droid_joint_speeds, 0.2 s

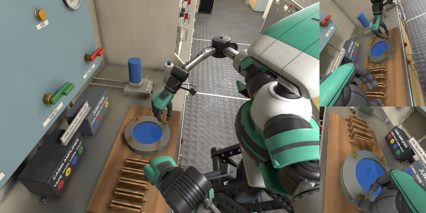R joints 86 71 -88 129 75 -50 12, 418 -135 73, 0 0 -100, 65 76 0, 6, tips 39 32 123, 21 62 126, 6 43 74, -10 40 66, -21 39 59. L joints 83 93 -58 127 119 -71 -28, 364 254 220, 0 0 -100, -46 89 0, 25, tips 15 -27 124, 23 -67 126, 6 -68 125, -10 -40 66, -22 -39 59. Torso joints 257. Base. Camera 366 493 722, 8 -73 -68, -99 -14 4

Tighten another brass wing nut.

[-0.02, -0.60, 0.17, -0.69, 1.37, -0.30, -2.22, 0.94, 0.000, 0.000, 0.000, 0.000, 0.000, 0.000, 0.000, 0.000, 0.000, 0.000, 0.000, 0.000, 0.000, 0.000, 0.000, 0.00, 0.00, 0.00, -0.01, 0.00, 0.00, -0.01, 0.74, 0.000, 0.000, 0.000, 0.000, 0.000, 0.000, 0.000, 0.000, 0.000, 0.000, 0.000, 0.000, 0.000, 0.000, 0.000, 0.000, 0.000, 0.000, 0.00]
